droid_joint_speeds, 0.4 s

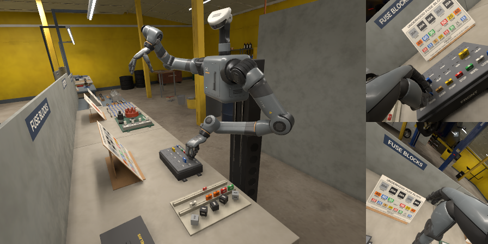R joints 70 71 -27 110 -105 100 -133, 503 -161 548, 0 0 -100, 100 0 0, 96, tips 17 -13 122, 29 106 123, 6 107 125, -18 107 121. L joints -27 35 -54 125 -44 -66 78, 308 123 80, 11 1 -99, -98 -19 -11, 0, tips 16 -40 122, 24 -54 124, 6 -54 124, -14 -43 57. Torso joints 805. Base. Camera 587 1027 626, -24 -91 -33, -96 28 -6

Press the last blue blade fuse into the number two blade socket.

[-0.01, 0.02, 0.02, 0.03, 0.02, 0.01, 0.01, 0.00, 0.000, 0.000, 0.000, 0.000, 0.000, 0.000, 0.000, 0.000, 0.000, 0.000, 0.000, 0.000, -0.04, 0.01, -0.01, 0.08, -0.03, -0.04, -0.03, 1.00, 0.000, 0.000, 0.000, 0.000, 0.000, 0.000, 0.000, 0.000, 0.000, 0.000, 0.000, 0.000, 0.000, 0.000, 0.000, 0.000]
